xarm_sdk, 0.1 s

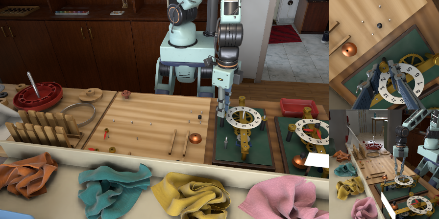R 491 218 103, 0 1 -100, -92 39 0, 22. Base. Camera 1243 195 681, -77 -20 -61, -21 98 -6
arm.set_servo_cartesian([491.0, 218.1, 103.3, -179.9, 0.4, -112.9])
arm.set_gripper_position(137)
base.move(0.0, 0.0, 0.0)

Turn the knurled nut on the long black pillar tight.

arm.set_servo_cartesian([490.7, 217.8, 102.4, -180.0, -0.2, -142.1])
arm.set_gripper_position(80)
base.move(0.1, -0.1, 0.0)
